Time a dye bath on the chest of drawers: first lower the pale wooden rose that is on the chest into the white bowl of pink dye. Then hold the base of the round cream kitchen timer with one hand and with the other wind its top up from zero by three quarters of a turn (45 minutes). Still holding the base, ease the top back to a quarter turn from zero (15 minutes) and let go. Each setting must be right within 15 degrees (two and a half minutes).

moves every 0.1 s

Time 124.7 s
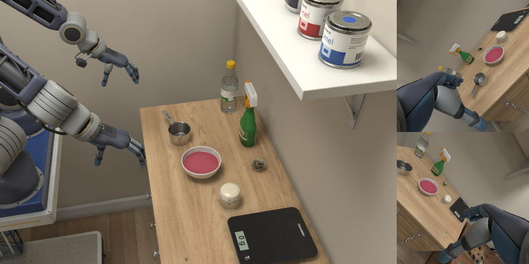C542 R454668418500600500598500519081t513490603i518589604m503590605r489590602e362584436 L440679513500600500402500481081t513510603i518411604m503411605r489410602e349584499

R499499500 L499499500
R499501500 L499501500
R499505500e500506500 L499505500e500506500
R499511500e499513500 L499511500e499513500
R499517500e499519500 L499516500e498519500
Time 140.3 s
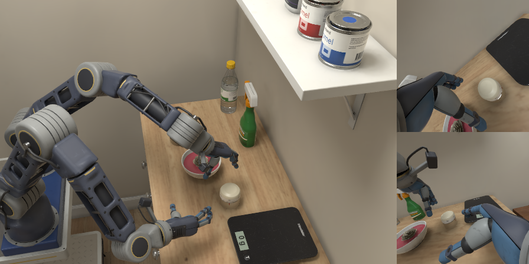C542 R495722420516539591598500482081t512489603i520587605m505590605r492534555e419646413 L519716452500600500412500453081t513510603i518411604m503411605r489410602e429664490

R497518488507500499500 L517497486
R498510494504500499500 L509497493500499499500
R499503498 L503498498
hold
L499499500
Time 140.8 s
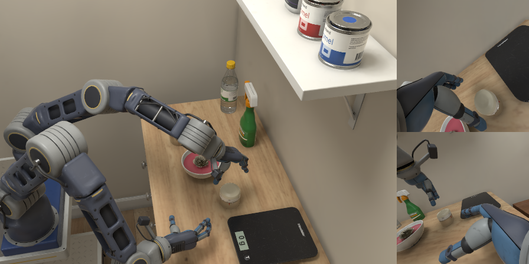C542 R495727416517532593598500482081t512489603i520588605m505590605r492534555e424651408 L524715448500600500413500451081t513510603i518411604m503411605r489410602e433671483

hold
R499499500
hold
hold
L498497501
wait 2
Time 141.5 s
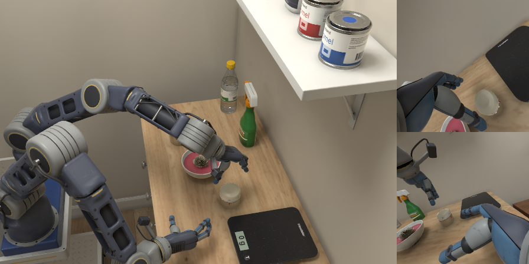C542 R495727416517533593598500482081t512489603i520588605m505590605r492534555e424651408 L524715448500600500413500451081t513510603i518411604m503411605r489410602e433670483

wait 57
L499501500500498500500
L499504500500495500500t500499500r500502500
L499509500500491500500t500494502i500503501m500502500
L499513500500488500500t500498501m500503500r500503500
L499516500500486500500
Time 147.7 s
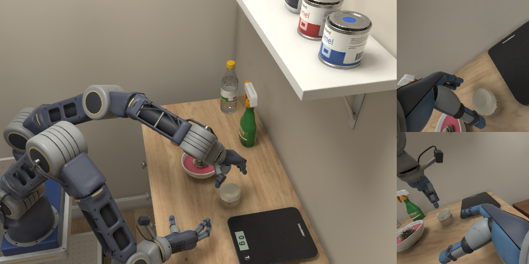C542 R495727416517533593598500482081t512489603i520588605m505590605r492534555e424651408 L524719448500600500419500441081t513507604i518413605m503412605r490412602e434674480

L499518500500486500500t500499500i500501500m500501500r500502500
L499517500500488500500t500493502i500503501m500501500
L499516500500492500500t500497500i500502500m500503500r500502500
L499514501500496500500t500495501i500504501r500502500
L499512501t500486502i500510501m500505500r500502500e504506503
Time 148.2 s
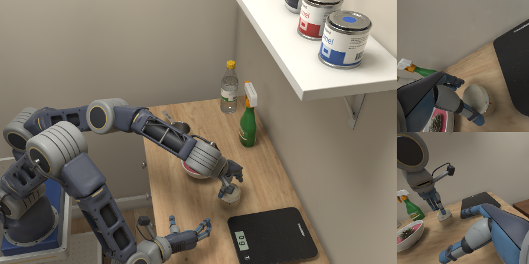C542 R495727416517533593598500482081t512489603i520588605m505590605r492534555e424651408 L524728448500600500432500427074t513504605i518419607m503415605r490415602e436682475

L499509500t500501500i500497499m500501500
R499499501 L499505500t500492501i500500499m500505500
L499502500t500490501i500501500m500505500r500505500
L499500501t500487501i500504500m500505500r500501500
Lt501487500i500503500m500504500r500504500
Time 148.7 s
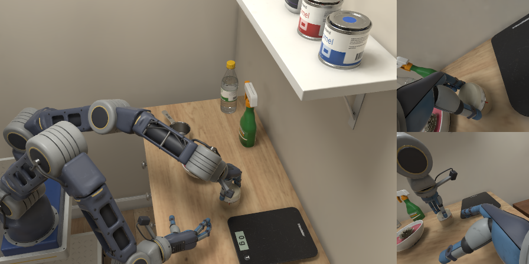C542 R495727416517533593598500482081t512489603i520588605m505590605r492534555e424651408 L524732448500600500432500427059t512495607i517424608m504423605r490419602e437683476

Lt501487500i500504500r500503500
Lt501486500i500506500m500503500r500504500
Lt501484499i500507500m500503500
Lt501483499i499508500
Lt501481499i499509500m500503500r500501500
Lt502480498i499510499m500504500
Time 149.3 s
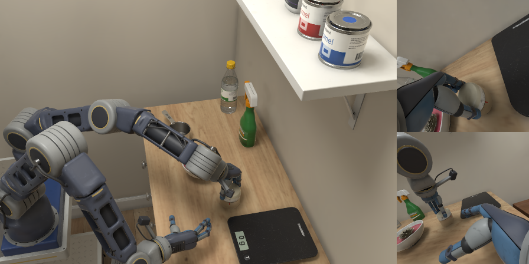C542 R495727416517533593598500482081t512489603i520588605m505590605r492534555e424651408 L524732448500600500432500427056t512494606i517425608m504425605r490423602e437683476

Lt502479498i500511499r500501500
Lt502478498i500513499m500505500
Lt501477497i500515499m500507499r500502500
Lt501476496i499516499m500508499
Lt501475496i499517499
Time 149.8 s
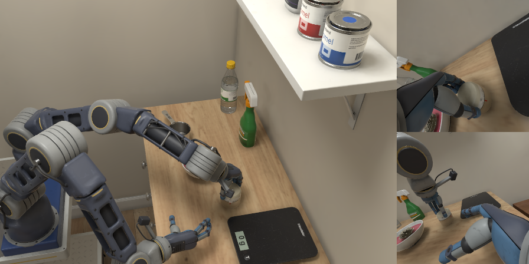C542 R495727416517533593598500482081t512489603i520588605m505590605r492534555e424651408 L524732448500600500432500427055t513492606i517424606m503425605r490425602e437683476

L499496500t501472495i499518499m500509499r500502500
L499493500t501471494i500519498m501510499
L498490500t501470494i500520499
L496488500
L492487499
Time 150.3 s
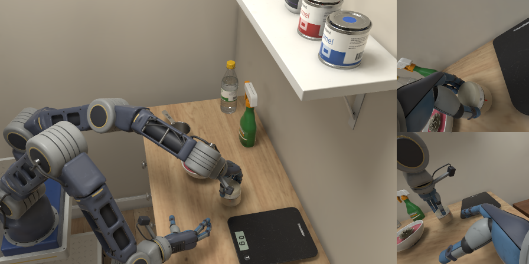C542 R495727416517533593598500482081t512489603i520588605m505590605r492534555e424651408 L524728447500600500432500427055t513492606i518424606m504425605r490427602e437682476

L485490498
L477494496
L471496495
L467498494
L466499494e487477510
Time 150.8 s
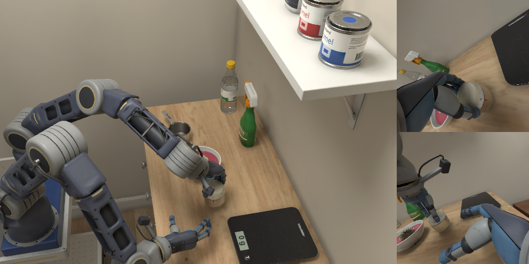C542 R495727416517533593598500482081t512489603i520588605m505590605r492534555e424651408 L510726445500600500432500427055t513492606i518424606m504425605r490427602e430668480

L470499495i499521499m500511499r500501500e489482508
L475501496e491486505
L482504496
L489506498
L495508500
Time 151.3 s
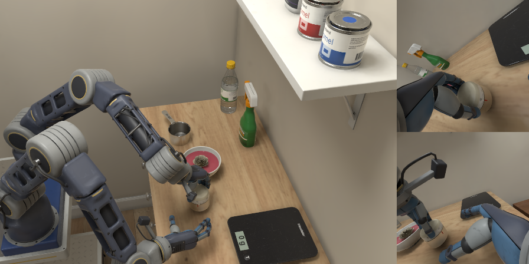C542 R495727416517533593598500482081t512489603i520588605m505590605r492534555e424651408 L500729443500600500432500427055t513492606i518424606m503425605r490427602e426662483

L498508500
L499505500
L499502500
hold
hold
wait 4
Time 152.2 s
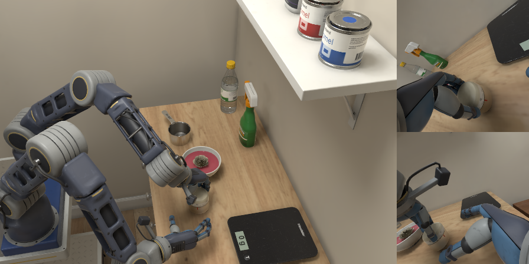C542 R495727416517533593598500482081t512489603i520588605m505590605r492534555e424651408 L500732443500600500432500427055t513492606i518424606m503425605r490427602e427663483

R500501505
R501504510
R502508518
R503511524
R504513529 L499499501
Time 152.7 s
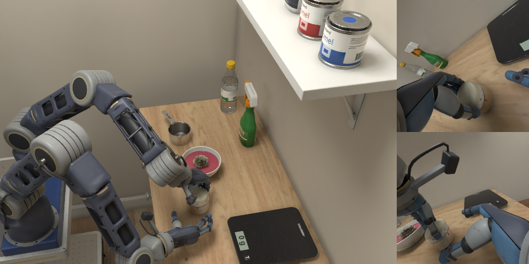C542 R496731424517532593598500482081t512489603i520588605m505590605r492534555e426652410 L500731443500600500432500427055t513492606i518424606m503425605r490427602e427663483

R504514530500500500500t500502501i500501500m500499500
R504513528
R503511524t500504502i500498501m500496500
R502508520t500508502m500498500
R501506515t500503501i500497501m500497500 L499498500
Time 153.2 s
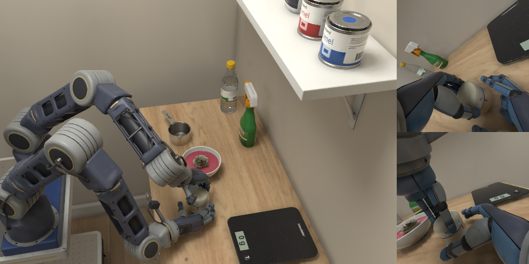C542 R499738437517532593598500483080t513494604i520586605m505587605r492534555e431654414 L500732443500600500432500427055t513492606i518424606m503425605r490427602e427662483

R501504510t500506501i500498500m500498500
R500503507t500499500
Rt500504501m500498500r500500499
Rt500497499i500505498m500499500r500499500
Rt500503499i500506498m500494500r500500501
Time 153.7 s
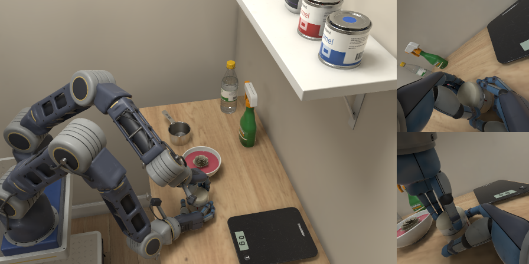C542 R499740441517532593598500482073t513497605i520582607m505584605r492534555e432655415 L500732443500600500432500427055t513492606i518424606m503425605r490427602e427663483

Rt500508499m500488500r500500501
Rt500510500m500488500
Rt500501500i500502499m500501500r500500499
Rt500509501i500496501m500497500r500500498
Rt501522499i500489502m500490499r500500497
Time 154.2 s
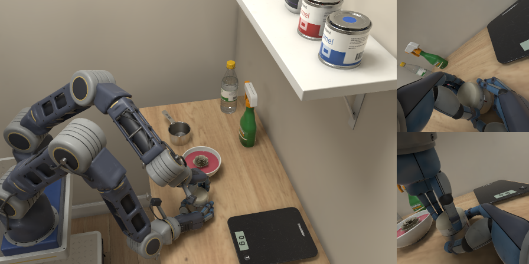C542 R499740441517532593598500482062t513505605i519581607m505578605r492534555e432655415 L500732443500600500432500427055t512492605i518425606m503425605r490427602e427663483

Rt502532496i499486502m500484498 Lt503469494i499521498m501511498
Rr500500498
Rt502531493i499486500m499482497r500500498
Ri500487500r500500498
Ri500487500r500500498
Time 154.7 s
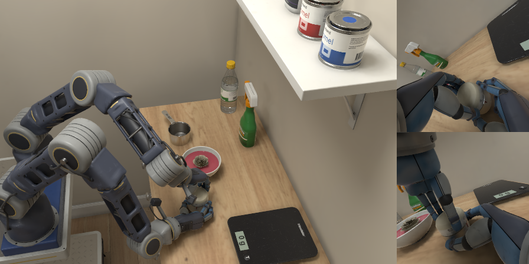C542 R500740440517532593598500482055t513508605i519576608m505574606r492534551e432655415 L500732443500600500432500427055t511493605i518425606m504425604r490427602e427662483

Rt502532493i500488500m500484497r500500498 Lt505468494
Ri500488500r500500498
Ri500488500r500501498 L499499500500501499500
Ri500488500 L499499500500507499500
Ri500488500r500501499 L499498500500516500500
Ri500488500r500501499 L500498500500526500500
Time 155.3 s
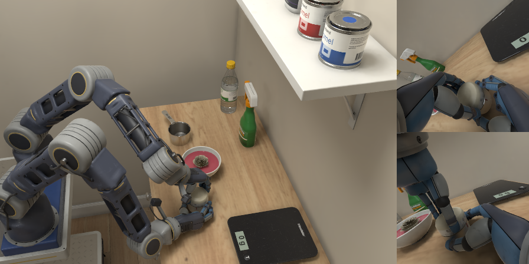C542 R500740440517532593598500482055t513508605i519576608m505574606r492535548e433655415 L500732443500600500424500435055t513493606i517425606m504426604r490427602e426660485

Ri500489500 L500498500500533500500e494487527
Ri500488500r500501499 L499499500500536500500
Ri500488500 L499499500499537500500
Ri500489500 L499498499499537500500
Ri500489500 L499498499499537499500e501502533
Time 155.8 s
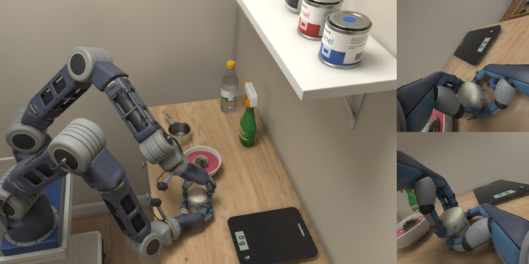C542 R500740440517532593598500482055t513508605i519576608m505574606r492536547e433655415 L500732443500600501400500503055t513493606i517425606m504426604r490427602e422655500

Ri500489500 L499499499499537500500
Ri500489500 L499499500500537500500
Ri500489500 L499499499500537500500
Ri500489500 L499499499499536500500e522536540
Ri500489500 L499499500499536500500
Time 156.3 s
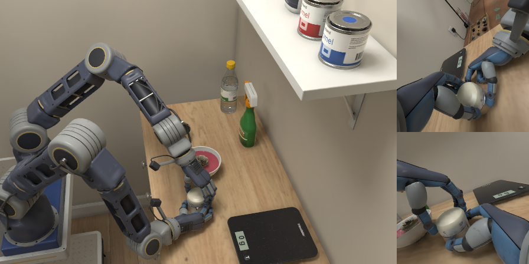C542 R499740440517532593598500482055t512508605i519576608m505574606r492536547e432655415 L500732443500600500425500566055t513493606i517426606m504426604r490427602e429665520

Ri500489500 L499498500499537500500
Rt503533493i500489499 L499498499500537501500
R499499502 L499499499500537501500
L498499499499538501500e521545493
L497499499500538501500
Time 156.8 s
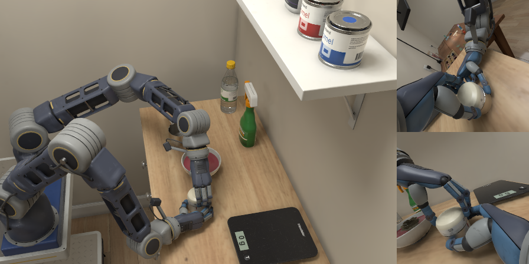C542 R499739441517532593598500482054t512508605i520576607m505575605r492536547e432655415 L500731443500600500485500599055t514493606i517426606m504426604r490427602e441689527

L497500499500537500500
L497499498500536500500
L497499498500530501500t501468493m500509499
L497500498500522502500t501475496i500515499m500507499
L496500499500512501500t500491500i500505500m500502500
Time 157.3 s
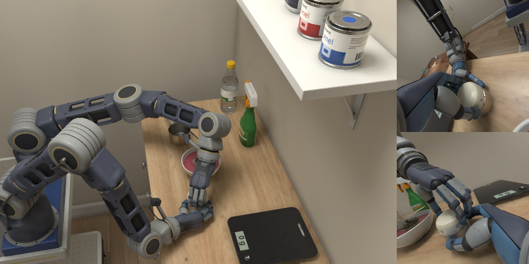C542 R499740440517533593598500482055t512508605i519576607m505575605r492536547e432655416 L500732443501600499537501593055t513494605i517426606m503426604r490427602e446698511

Lt500501500i500499500m500499500r500499500
L497499499501501501500t500502500i500496500m500496500r500496500
Lt501502501i500496500
Lr500497500
Rt503531493 Li499500500
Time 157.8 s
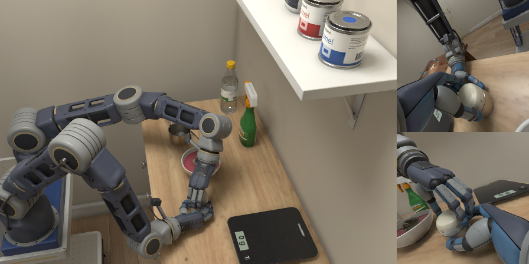C542 R499740441517532593598500482055t512509605i519576606m505575605r492536547e432655415 L500731443500600500539500592064t514498606i517422606m503423604r490424602e447698510

Rt503530494 Li500501500
L498499501500498500500
Rt503526496i499491501m500485498 L499499501500489500500e499501515
Rt502524496i500492501m500486498 L499499500500478500500
Rt502525496 L499499500500464500500
